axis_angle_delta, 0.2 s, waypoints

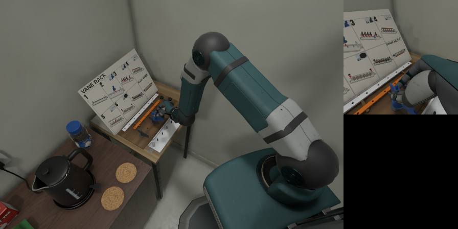R 593 227 113, 29 65 -70, 91 -41 0, 0, tips 15 36 124, 16 58 125, 6 44 67. Base. Camera -9 342 878, 59 -20 -79, -32 -95 0

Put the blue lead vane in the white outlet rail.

position: 0.5 -4.0 0.0; rotation: 0.00 -0.01 -1.00 4.0; gripper: 0.0; thumb: 0.1 0.7 -0.2; index: 0.1 -0.7 -0.2; middle: 0.0 0.0 -0.1
base: 0.0 0.0 0.0
